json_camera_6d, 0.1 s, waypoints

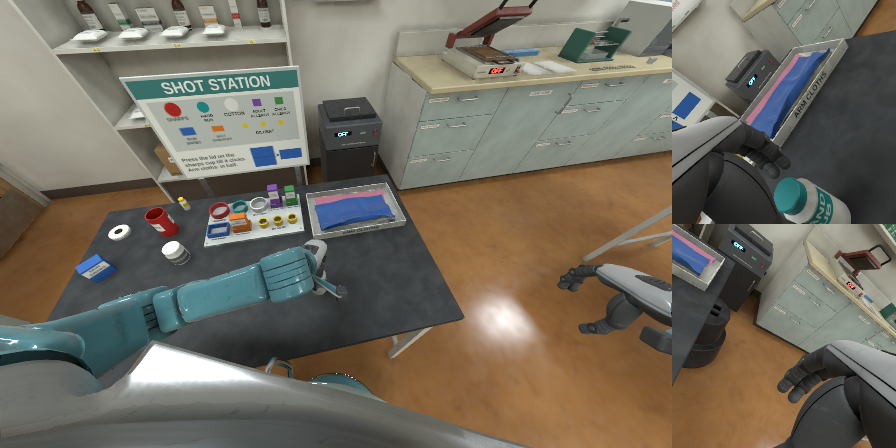R 435 146 403, 0 63 78, 23 -76 61, 62, tips 15 8 124, 21 86 125, 4 85 125. L -45 118 554, 0 63 78, -14 77 -62, 60, tips 15 -10 124, 21 -85 125, 4 -85 125. Base. Camera 608, 0 -63 -78
{"right": {"position": [0.435, 0.146, 0.403], "rotation": [-0.974, -0.175, 0.144, 0.226, -0.760, 0.609], "gripper": 0.062, "thumb": [0.015, 0.008, 0.124], "index": [0.021, 0.086, 0.125], "middle": [0.004, 0.085, 0.125]}, "left": {"position": [-0.045, 0.118, 0.554], "rotation": [0.990, 0.111, -0.086, -0.140, 0.770, -0.623], "gripper": 0.060, "thumb": [0.015, -0.010, 0.124], "index": [0.021, -0.085, 0.125], "middle": [0.004, -0.085, 0.125]}, "base": [0.000, 0.000, 0.000]}

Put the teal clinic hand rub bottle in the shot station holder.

{"right": {"position": [0.434, 0.145, 0.403], "rotation": [-0.975, -0.172, 0.137, 0.220, -0.764, 0.607], "gripper": 0.063, "thumb": [0.015, 0.008, 0.124], "index": [0.021, 0.085, 0.125], "middle": [0.004, 0.085, 0.126]}, "left": {"position": [-0.045, 0.131, 0.570], "rotation": [0.991, 0.107, -0.085, -0.136, 0.771, -0.622], "gripper": 0.055, "thumb": [0.015, -0.014, 0.124], "index": [0.021, -0.082, 0.125], "middle": [0.004, -0.083, 0.125]}, "base": [0.000, 0.000, 0.000]}
